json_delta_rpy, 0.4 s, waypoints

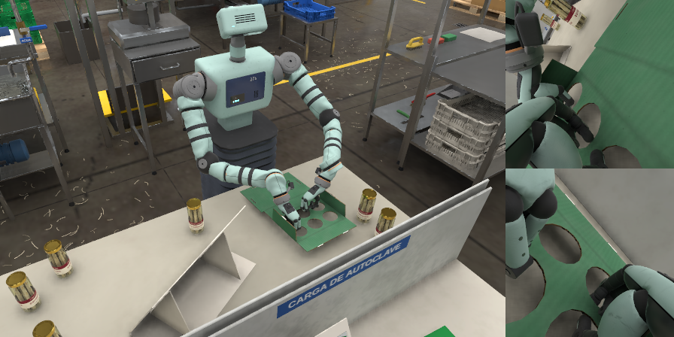R 590 -73 18, 11 0 -99, 99 4 11, 0, tips 15 29 91, 16 43 92, 5 37 62. L 550 37 28, 21 -1 -98, -2 100 -2, 6, tips 15 -25 91, 15 -50 92, 5 -37 57. Base. Camera 1389 -705 1088, -69 39 -61, 50 87 0

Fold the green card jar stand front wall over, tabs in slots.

{"right": {"position": {"x": -0.6, "y": 0.5, "z": -15.3}, "rotation": {"roll": 0.1, "pitch": 2.7, "yaw": 0.0}, "thumb": {"thumb_x": -0.1, "thumb_y": 6.8, "thumb_z": -0.3}, "index": {"index_x": 0.0, "index_y": -0.2, "index_z": -0.3}, "middle": {"middle_x": 0.0, "middle_y": -0.1, "middle_z": -0.1}}, "left": {"position": {"x": -0.1, "y": 0.4, "z": -14.0}, "rotation": {"roll": 1.1, "pitch": 0.0, "yaw": -0.1}, "grip": 0.11, "thumb": {"thumb_x": 0.0, "thumb_y": 2.6, "thumb_z": 0.0}, "index": {"index_x": 0.0, "index_y": -2.5, "index_z": 0.1}, "middle": {"middle_x": 0.0, "middle_y": -0.1, "middle_z": -0.4}}}
